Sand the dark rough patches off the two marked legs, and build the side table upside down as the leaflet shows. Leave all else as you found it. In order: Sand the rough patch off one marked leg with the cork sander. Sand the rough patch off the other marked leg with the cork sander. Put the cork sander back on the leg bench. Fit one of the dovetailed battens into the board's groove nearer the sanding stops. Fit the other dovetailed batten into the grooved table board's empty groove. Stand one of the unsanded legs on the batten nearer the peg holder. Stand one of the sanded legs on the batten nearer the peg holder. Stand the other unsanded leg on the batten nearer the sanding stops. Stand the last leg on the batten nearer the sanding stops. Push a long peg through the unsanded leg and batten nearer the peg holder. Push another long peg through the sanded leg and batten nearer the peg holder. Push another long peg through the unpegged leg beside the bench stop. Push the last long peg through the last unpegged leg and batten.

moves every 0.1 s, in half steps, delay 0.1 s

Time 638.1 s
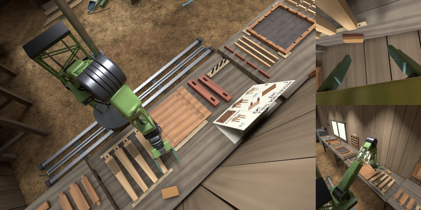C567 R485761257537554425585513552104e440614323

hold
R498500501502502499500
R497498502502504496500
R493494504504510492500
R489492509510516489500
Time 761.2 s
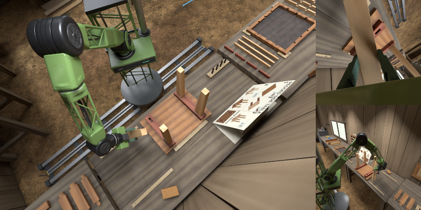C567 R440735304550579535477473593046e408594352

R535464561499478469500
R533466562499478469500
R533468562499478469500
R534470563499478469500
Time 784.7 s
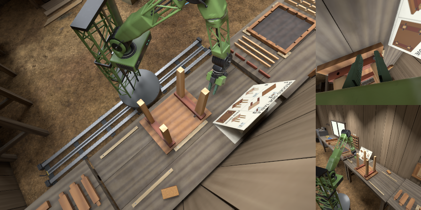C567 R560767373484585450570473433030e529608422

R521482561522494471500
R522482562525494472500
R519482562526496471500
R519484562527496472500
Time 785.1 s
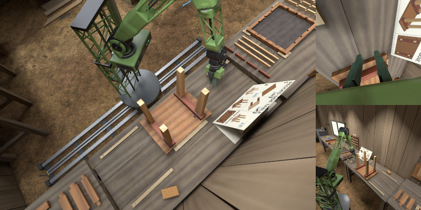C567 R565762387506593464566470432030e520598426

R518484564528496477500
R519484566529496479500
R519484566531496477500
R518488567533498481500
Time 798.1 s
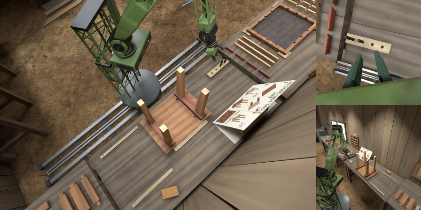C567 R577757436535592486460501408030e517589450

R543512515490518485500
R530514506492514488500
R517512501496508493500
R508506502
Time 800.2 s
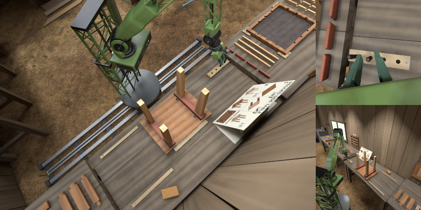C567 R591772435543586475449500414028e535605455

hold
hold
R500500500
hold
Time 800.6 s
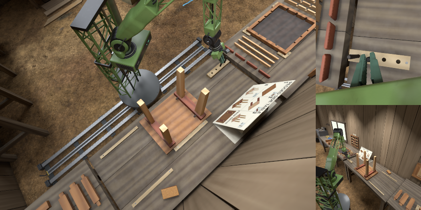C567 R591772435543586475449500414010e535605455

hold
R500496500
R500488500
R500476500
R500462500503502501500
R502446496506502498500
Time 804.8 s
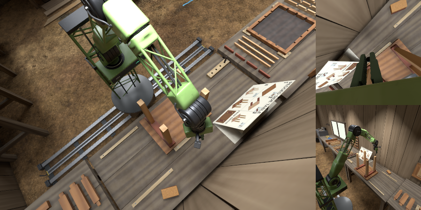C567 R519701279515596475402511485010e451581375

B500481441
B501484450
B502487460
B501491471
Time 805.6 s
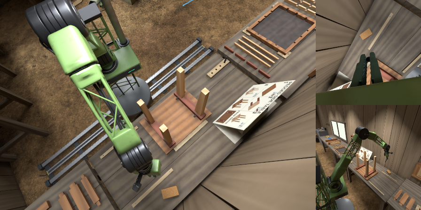C567 R470701246509596472401511507010e419581352

hold
hold
hold
R498508504503502498500
R496520508508504497500
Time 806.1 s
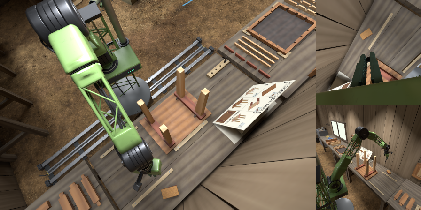C567 R470701247509596472401511506010e420581353

R493536514516508495500
R493550522521510491500
R489564527526512488500
R486570530530514487500
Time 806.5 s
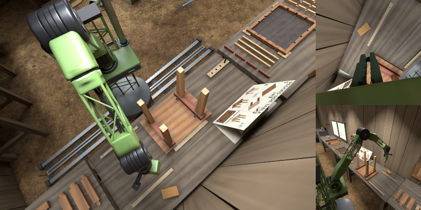C567 R469708250511598482402514513010e419583349

R486572530533516485500
R489572531533516485500
R488572532532516486500
R488572532532516486500
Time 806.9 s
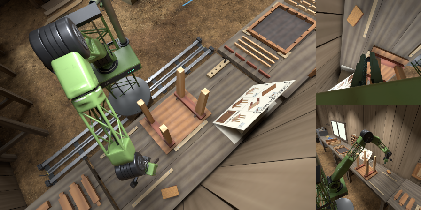C567 R466724256521598503406519528010e418590338

R489570531532516486500
R489568531532516486500
R489570531532516486500
R490568528532516486500
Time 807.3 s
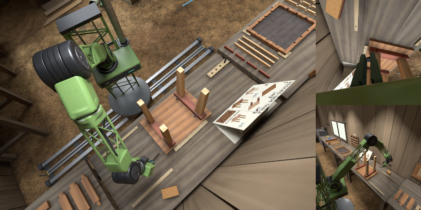C567 R463739264532592522412520544010e416599327

R493568529532516486500
R492568532532514486500
R492568532532514486500
R494566528532516486500
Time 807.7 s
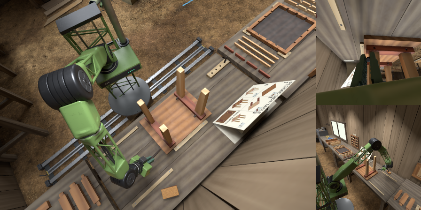C567 R461754270544581538420516558010e413612314

R497564528532516486500
R498566530532516486500
R503562529529516486500
R506556527527514487500
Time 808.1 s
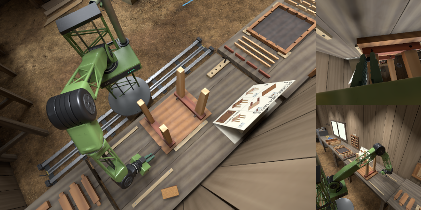C567 R461769277557565550430508570010e410627301

R510544522522510490500
R508534516516508495500
R505518511508504497500
R503506505503502498500
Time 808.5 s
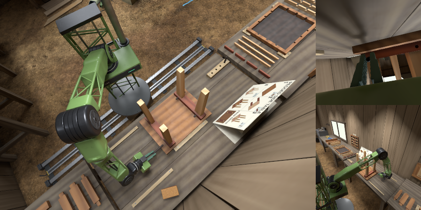C567 R462779281566552554436500577010e410640292

hold
hold
hold
R501500502
R505500504
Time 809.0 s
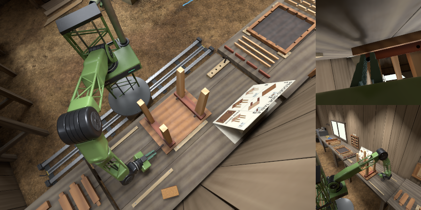C567 R463780282567550555437500578010e410642292

R509502506
R511502510
R514500515
R518498517498498501500
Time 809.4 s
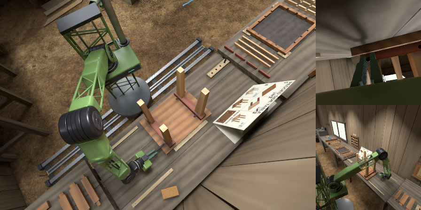C567 R465780284567550555437500578010e411641292

R524500518
R526500518
R527500523
R529500526
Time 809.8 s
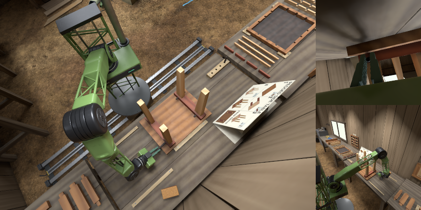C567 R470780288566551555436500577010e416640294

R532500527
R530500524
R526500521
R521500517
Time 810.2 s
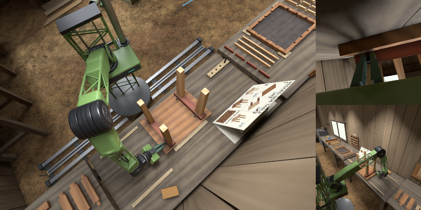C567 R477780293566551555436500577010e421639296

R514500510
R508500504
R504500502
hold
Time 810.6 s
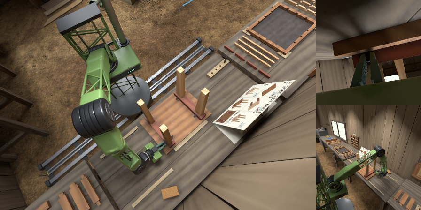C567 R479780296566551555436500577010e424639298

hold
hold
R500500500502500499520
hold
hold
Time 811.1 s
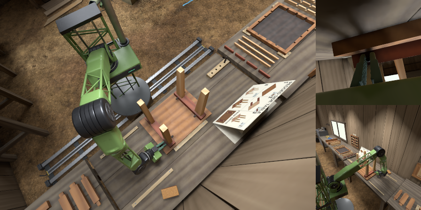C567 R479780296566550555436500577014e425639297

hold
hold
R500500500
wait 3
R496496498
R490492492498500501500
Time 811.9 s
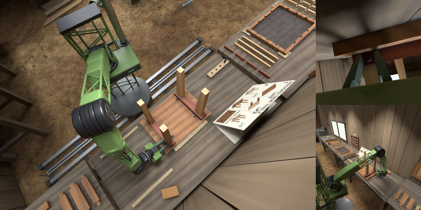C567 R479780295566550555436500577030e424639297

R480480484497500502500
R470468476495498503500
R461452470491494504500
R460436469486492504500
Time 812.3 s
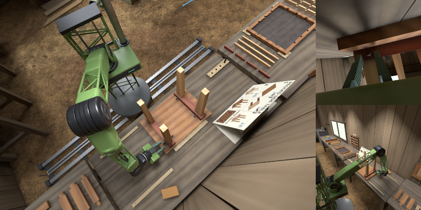C567 R475776292565553554436501577030e420635299

R465422473484490505500
R472412475481490508500
R481406482481490508500
R488402489481488508500
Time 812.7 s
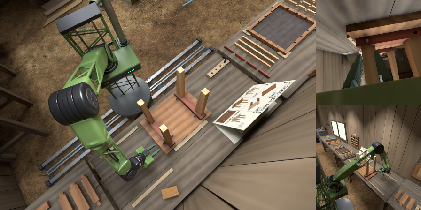C567 R467759286559562552431507572030e414619307

R493404493479488509500
R497402495478490507500
R500402500480490506500
R506404501481488508500
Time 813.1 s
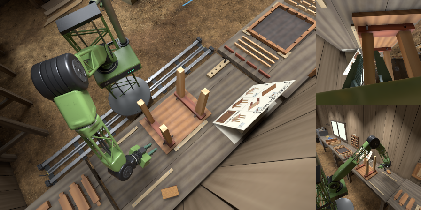C567 R465738284552572545425513564030e411601323

R509402503481488508500
R511402505481490508500
R514404507481490508500
R518404510479490509500
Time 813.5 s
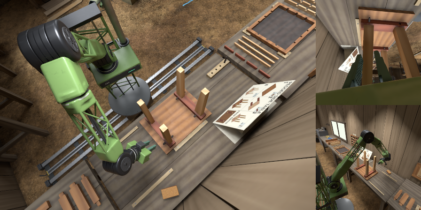C567 R467716285544581538419518555030e411586340

R522406512479488509500
R527408516480488506500
R535414520480490506500
R538418525481490508500
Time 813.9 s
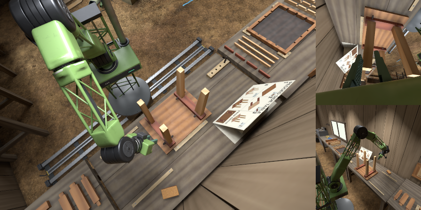C567 R472696287536589528413521545030e411575358

R542434527483490507500
R540452524484492505500
R532470520491494504500
R522484515494496502500
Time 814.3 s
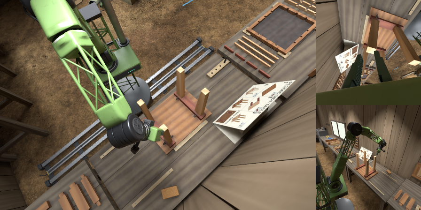C567 R480681293530594518409522536030e412569371

R511498505
R502500503
hold
R500500500
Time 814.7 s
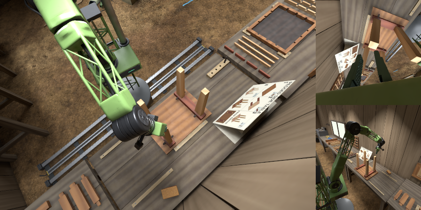C567 R483679295529594516408522534030e413568374

B500500501
B500502506
B499505516
B498508527
B498512539
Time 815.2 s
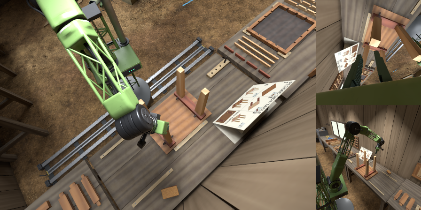C567 R487679298528594517408522532030e416568376

B497515549
B497518557
B498520564
B499522570
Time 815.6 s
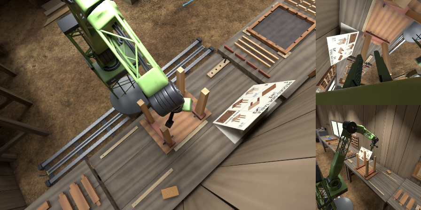C567 R513679320526594521404522519030e431568387

B500524575
B501525577
B503525578
B504524577
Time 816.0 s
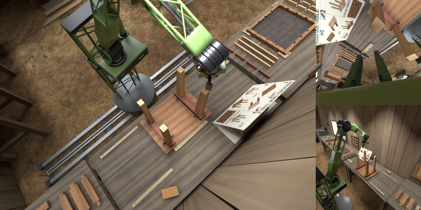C567 R548679361520595526402522497030e454568408

B505523574
B507521569
B507519563
B506516556
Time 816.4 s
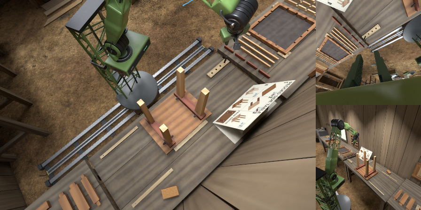C567 R576679408514595529406522475030e473568432

B506513547
B505510537
B504507526
B503504515
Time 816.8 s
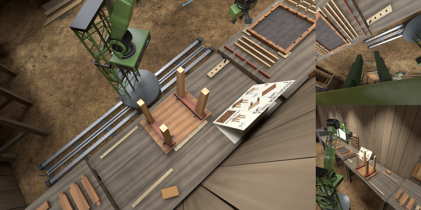C567 R588679440509595531410522461030e482568449

hold
hold
hold
hold
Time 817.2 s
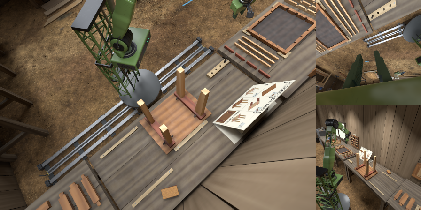C567 R590679446509594532412522459030e484568452

hold
hold
R501512502499498498500
R499526503498498494500
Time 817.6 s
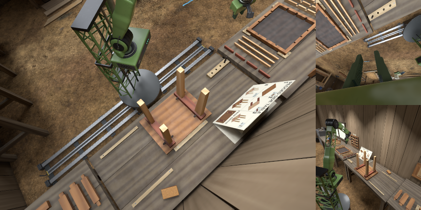C567 R590679446509594532412522459030e484568452

R499546506497496488500
R498562508493492483500
R500582512490490481500
R501594509486490478500
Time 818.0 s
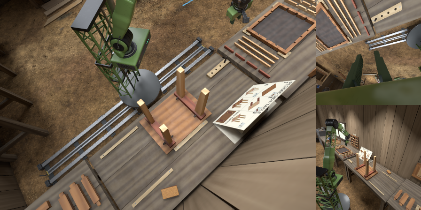C567 R590691447517594529416529454030e485568453

R500598507483488478500
R501596504481488479500
R501596504479488483500
R502596503476488485500
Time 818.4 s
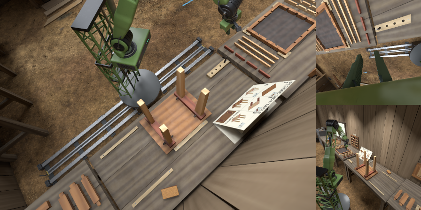C567 R590712449530594519426535443030e490571454

R503596501472488487500
R502592499471488488500
R503582498472488490500
R503574498474488493500
